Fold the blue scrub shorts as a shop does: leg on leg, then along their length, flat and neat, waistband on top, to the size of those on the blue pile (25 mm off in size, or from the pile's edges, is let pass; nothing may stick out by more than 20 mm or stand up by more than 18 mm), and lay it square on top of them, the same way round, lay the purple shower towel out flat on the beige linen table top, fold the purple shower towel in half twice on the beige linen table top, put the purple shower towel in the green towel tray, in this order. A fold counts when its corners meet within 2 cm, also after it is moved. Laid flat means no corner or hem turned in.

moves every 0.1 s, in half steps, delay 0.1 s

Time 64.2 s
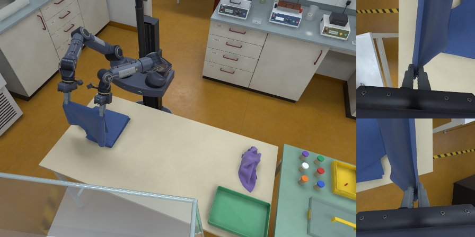C550 R349777503484588456469453417007e355730607 L404777481484588456531547583008e474735555

hold
hold
hold
L501498502
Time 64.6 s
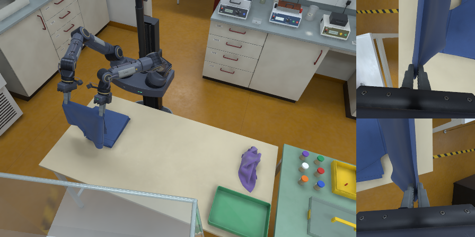C550 R348777503483588456469453417007e355730608 L403777482484588456531547583008e474735555

hold
hold
hold
hold
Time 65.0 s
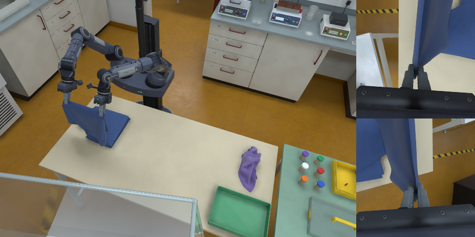C550 R348777503483588456469453417007e355730608 L403777482484588456531547583008e474735555

hold
hold
hold
hold
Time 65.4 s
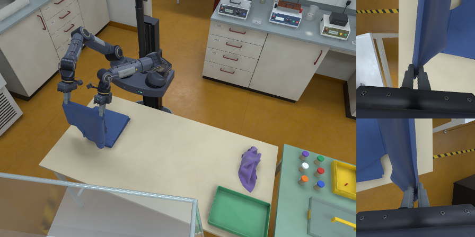C550 R348777503483588456469453417007e355730608 L403777482484588456531547583008e474735555

hold
hold
hold
hold
